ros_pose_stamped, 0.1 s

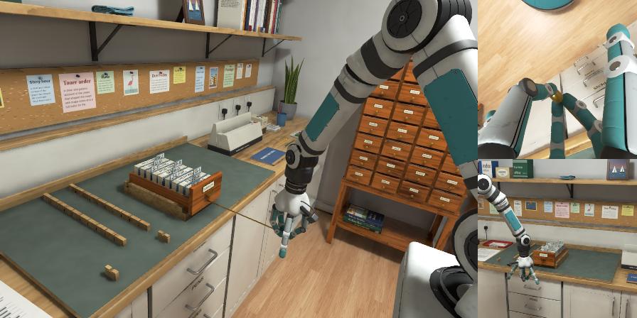R 449 -261 870, 1 0 -100, 100 -1 1, 11, tips 0 -15 146, 96 -31 142, 8 11 145, -8 11 145, -100 -32 140. Base. Camera 235 478 1410, 44 -81 -39, -85 -51 10
pose: {position: {x: 0.4493, y: -0.2610, z: 0.8703}, orientation: {x: 0.712, y: 0.702, z: 0.004, w: 0.002}}
gripper: {position: 0.0114}
thumb: {thumb_x: 0.0000, thumb_y: -0.0145, thumb_z: 0.1458}
index: {index_x: 0.0964, index_y: -0.0313, index_z: 0.1421}
middle: {middle_x: 0.0082, middle_y: 0.0105, middle_z: 0.1452}
ring: {ring_x: -0.0078, ring_y: 0.0106, ring_z: 0.1454}
little: {little_x: -0.0995, little_y: -0.0323, little_z: 0.1403}
base: {forward: 0.0000, left: 0.0000, turn_left: 0.000}

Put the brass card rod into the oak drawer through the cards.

pose: {position: {x: 0.4542, y: -0.2610, z: 0.8705}, orientation: {x: 0.712, y: 0.702, z: 0.005, w: 0.002}}
gripper: {position: 0.0000}
thumb: {thumb_x: 0.0000, thumb_y: 0.0112, thumb_z: 0.1282}
index: {index_x: 0.0961, index_y: -0.0312, index_z: 0.1423}
middle: {middle_x: -0.0029, middle_y: -0.0074, middle_z: 0.1312}
ring: {ring_x: 0.0049, ring_y: -0.0076, ring_z: 0.1301}
little: {little_x: -0.0994, little_y: -0.0328, little_z: 0.1396}
base: {forward: 0.0001, left: 0.0000, turn_left: 0.000}
